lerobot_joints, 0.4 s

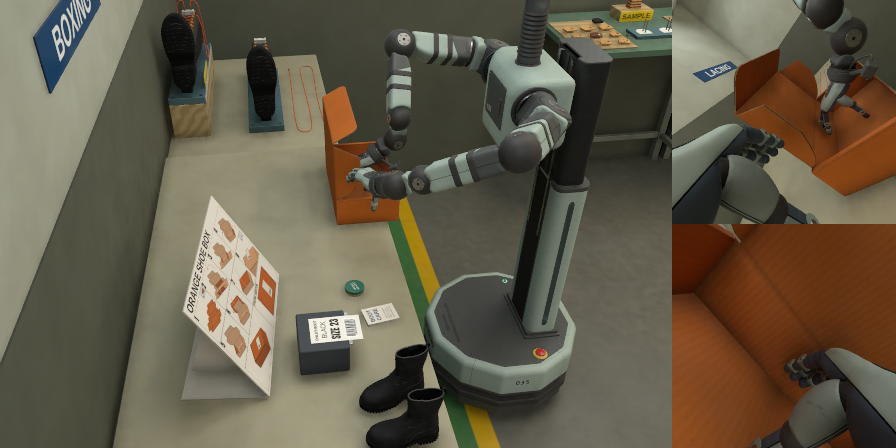R joints 106 4 44 105 51 46 11, 532 -56 811, 24 0 -97, 97 -2 24, 81, tips 13 -10 103, 17 89 104, 4 89 105, -11 90 102. L joints 119 58 38 98 -3 -33 -95, 525 193 946, 16 -40 -90, -35 83 -43, 81, tips 13 11 103, 18 -89 104, 4 -90 105, -10 -90 102. Torso joints 698. Base. Camera 747 1627 1890, -8 -81 -58, -99 11 -1
{"right_j1.pos": 105.5, "right_j2.pos": 4.2, "right_j3.pos": 43.8, "right_j4.pos": 105.1, "right_j5.pos": 51.0, "right_j6.pos": 46.0, "right_j7.pos": 10.5, "right_grip.pos": 100, "right_thumb_x.pos": 12.9, "right_thumb_y.pos": -10.3, "right_thumb_z.pos": 103.1, "right_index_x.pos": 17.4, "right_index_y.pos": 89.3, "right_index_z.pos": 104.1, "right_middle_x.pos": 3.6, "right_middle_y.pos": 89.2, "right_middle_z.pos": 105.2, "right_ring_x.pos": -10.8, "right_ring_y.pos": 89.6, "right_ring_z.pos": 102.0, "left_j1.pos": 119.4, "left_j2.pos": 58.5, "left_j3.pos": 37.7, "left_j4.pos": 98.3, "left_j5.pos": -2.7, "left_j6.pos": -33.2, "left_j7.pos": -94.6, "left_grip.pos": 100, "left_thumb_x.pos": 12.7, "left_thumb_y.pos": 10.5, "left_thumb_z.pos": 103.1, "left_index_x.pos": 17.8, "left_index_y.pos": -89.1, "left_index_z.pos": 103.9, "left_middle_x.pos": 3.6, "left_middle_y.pos": -90.0, "left_middle_z.pos": 105.3, "left_ring_x.pos": -10.4, "left_ring_y.pos": -90.0, "left_ring_z.pos": 102.4, "t1.pos": 698.2, "forward.pos": 0.0, "left.pos": 0.0, "turn_left.pos": 0.0}

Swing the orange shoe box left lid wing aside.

{"right_j1.pos": 104.7, "right_j2.pos": 4.5, "right_j3.pos": 41.6, "right_j4.pos": 92.8, "right_j5.pos": 40.2, "right_j6.pos": 38.6, "right_j7.pos": -2.2, "right_grip.pos": 100, "right_thumb_x.pos": 12.9, "right_thumb_y.pos": -10.3, "right_thumb_z.pos": 103.1, "right_index_x.pos": 17.4, "right_index_y.pos": 89.5, "right_index_z.pos": 104.5, "right_middle_x.pos": 3.6, "right_middle_y.pos": 89.9, "right_middle_z.pos": 105.1, "right_ring_x.pos": -10.8, "right_ring_y.pos": 89.1, "right_ring_z.pos": 102.3, "left_j1.pos": 119.3, "left_j2.pos": 58.4, "left_j3.pos": 37.7, "left_j4.pos": 98.2, "left_j5.pos": -2.8, "left_j6.pos": -33.2, "left_j7.pos": -94.6, "left_grip.pos": 100, "left_thumb_x.pos": 12.7, "left_thumb_y.pos": 10.4, "left_thumb_z.pos": 103.2, "left_index_x.pos": 17.9, "left_index_y.pos": -89.1, "left_index_z.pos": 103.8, "left_middle_x.pos": 3.7, "left_middle_y.pos": -90.5, "left_middle_z.pos": 104.9, "left_ring_x.pos": -10.4, "left_ring_y.pos": -90.2, "left_ring_z.pos": 102.4, "t1.pos": 698.0, "forward.pos": 0.0, "left.pos": -0.1, "turn_left.pos": 0.0}
